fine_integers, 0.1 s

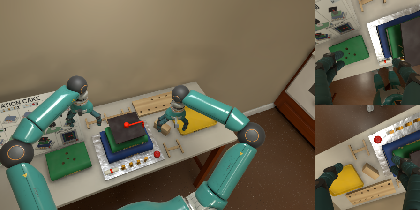R 440 -288 228, 0 0 -100, 31 95 0, 98, tips 0 -59 146, 12 56 147, -12 56 147. L 562 85 252, 0 0 -100, -31 -95 0, 99, tips 0 60 146, 12 -56 147, -12 -56 147. Base. Camera -98 89 1133, 58 -30 -76, -35 -93 11
43993,-28845,22801,-4850,-31038,-3,9817,0,-5932,14565,1152,5595,14672,-1152,5595,14672,56243,8479,25161,-31033,4850,8,9870,0,5960,14602,1152,-5620,14697,-1151,-5620,14697,0,0,0

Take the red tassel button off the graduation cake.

43995,-28860,22811,-8597,-30215,-3,8274,0,-5332,14565,1152,4395,14671,-1152,4395,14671,55748,4616,24861,-30210,8596,7,8399,0,5360,14602,1151,-4520,14697,-1152,-4520,14697,0,1,0
